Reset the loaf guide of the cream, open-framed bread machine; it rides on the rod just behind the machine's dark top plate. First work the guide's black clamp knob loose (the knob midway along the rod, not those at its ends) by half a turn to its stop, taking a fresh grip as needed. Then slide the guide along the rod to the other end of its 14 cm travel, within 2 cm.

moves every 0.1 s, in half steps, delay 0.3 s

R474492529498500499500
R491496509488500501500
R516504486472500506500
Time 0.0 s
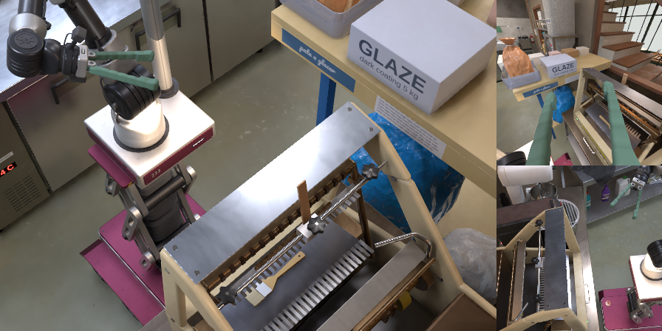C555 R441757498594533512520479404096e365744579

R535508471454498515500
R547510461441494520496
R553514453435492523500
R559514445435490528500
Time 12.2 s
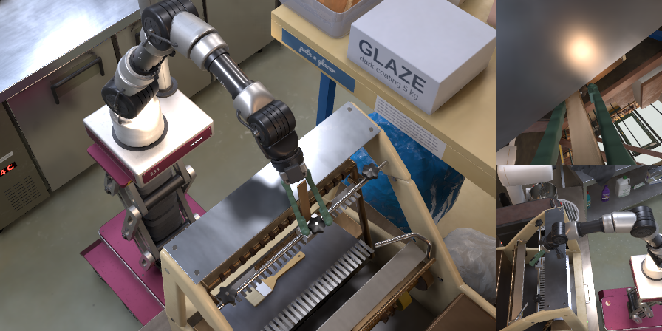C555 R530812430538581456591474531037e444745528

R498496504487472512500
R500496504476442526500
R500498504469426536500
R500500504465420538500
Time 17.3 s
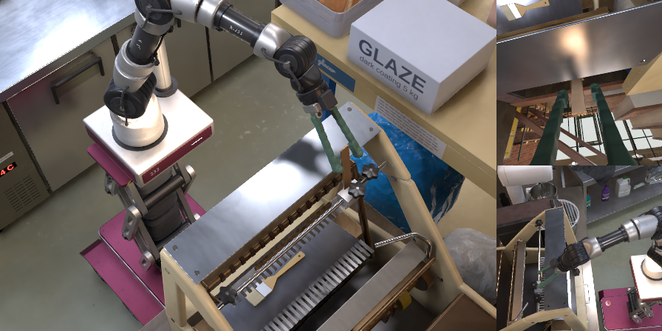C555 R548796462546573450574500568049e439740544

hold
hold
hold
R495496506
hold
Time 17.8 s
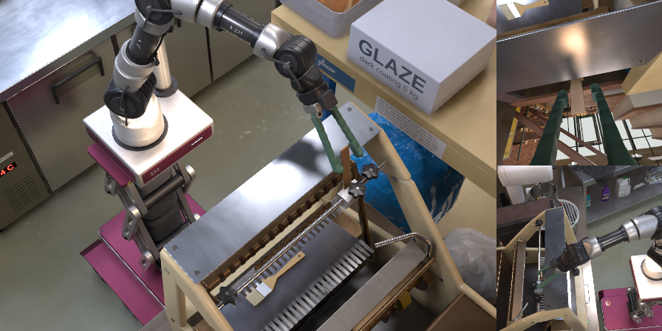C555 R548796462546573450573500568049e439740544

hold
R497498505
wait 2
R488484514498500499505
R479468523500500500515
R470450534
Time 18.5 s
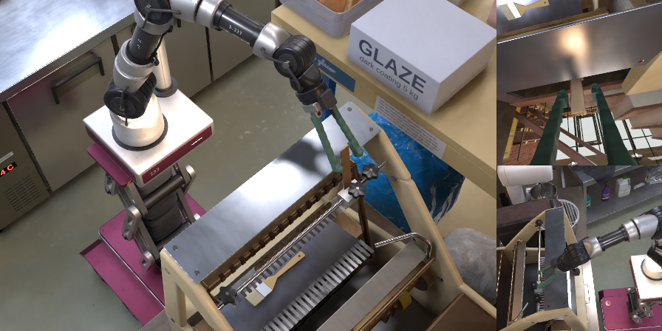C555 R548796462546573450573500568049e439740544

R464440540500502500510
R463436542
R465436543499500502508
R466438541
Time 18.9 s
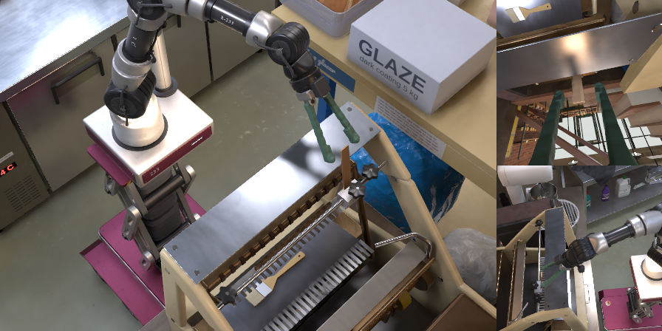C555 R544788467547573450573500568068e434738546

R467446539500500500505
R472456533
R478466525
R488480514
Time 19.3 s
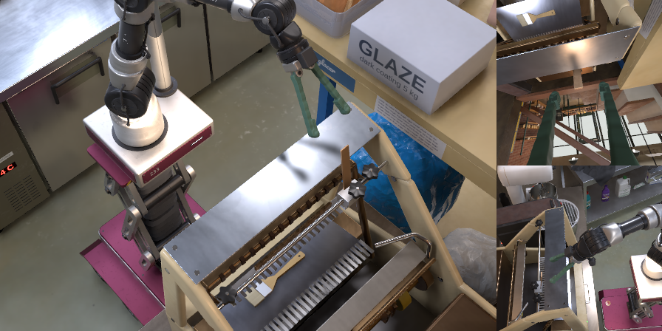C555 R536775475546573450573500568085e425735549

hold
R497500505
hold
hold
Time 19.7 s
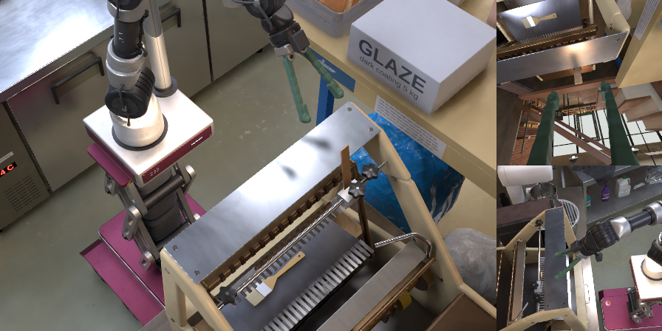C555 R533769479547573450573500568087e420734550

hold
hold
R497502505
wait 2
R497498505
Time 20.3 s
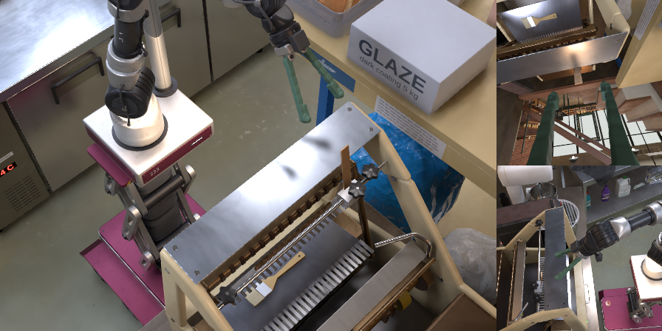C555 R533769479547573450573500568087e420734550

hold
hold
hold
hold
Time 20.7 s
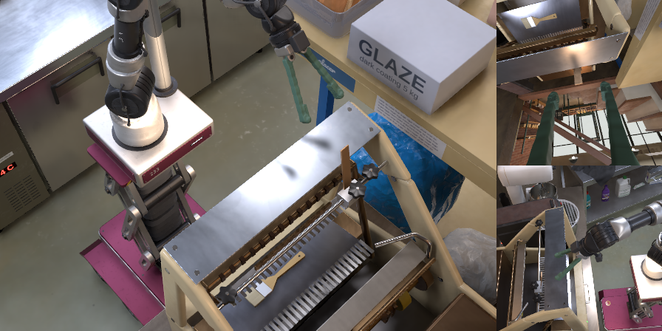C555 R533769479547573450573500568087e420734550

hold
hold
hold
hold
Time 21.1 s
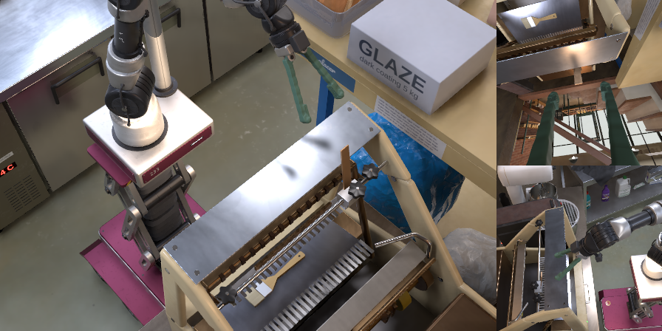C555 R533769479547573450573500568087e420734550

done
